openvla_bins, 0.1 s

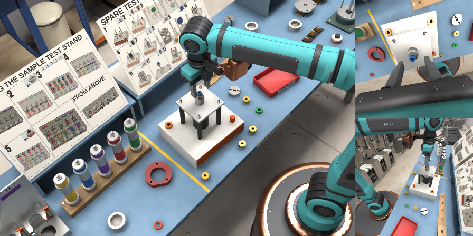R 74 -95 1262, 9 60 80, 75 -57 34, 48. Camera 1216, -7 -59 -80

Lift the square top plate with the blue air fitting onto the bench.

128 128 128 128 127 129 112
